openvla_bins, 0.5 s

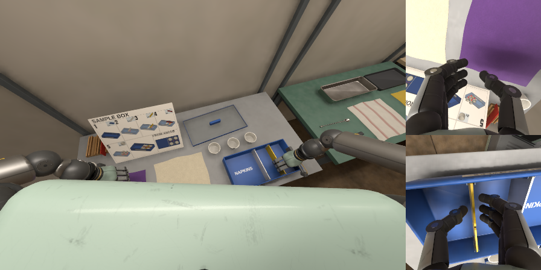R 444 173 785, -14 50 85, -94 20 -27, 21, tips 0 -20 144, 23 19 146, 0 19 146, -23 19 147. L -393 214 658, 11 41 90, -90 44 -9, 22, tips 0 21 144, 23 -19 146, 0 -19 146, -23 -19 146. Base. Camera 823, 0 -47 -88

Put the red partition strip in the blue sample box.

126 111 83 128 128 128 44 128 128 128 128 128 128 128 128 128 128 128 128 71 102 146 128 128 128 48 128 128 128 128 127 128 128 128 128 128 128 128 128 128 128
